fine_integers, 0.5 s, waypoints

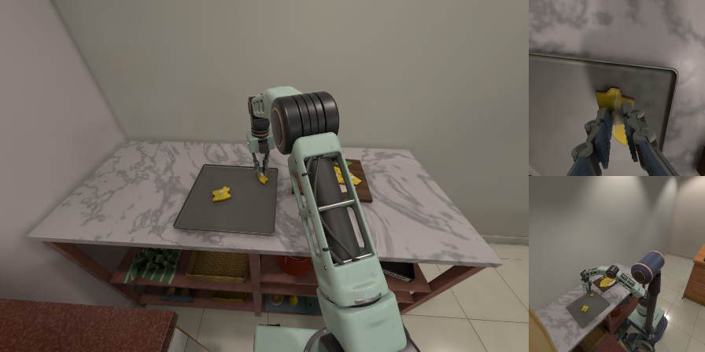R 628 192 41, 1 -1 -100, 35 -94 1, 16. Base. Camera 3 140 582, 74 5 -67, 6 -100 0
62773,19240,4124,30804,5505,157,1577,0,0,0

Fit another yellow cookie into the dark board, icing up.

62693,18735,7034,30757,5774,153,1398,5,12,0
